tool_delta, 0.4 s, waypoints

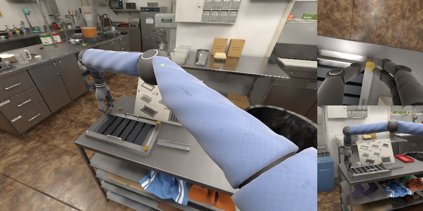R -346 570 747, 0 100 0, 22 0 98, 18, tips 0 -23 177, 15 18 178, -15 17 178. Head -9 35. Camera 634, 0 58 81, 100 0 0

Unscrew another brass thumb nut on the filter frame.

R500500500500500448484t500505498i500496499m500496498
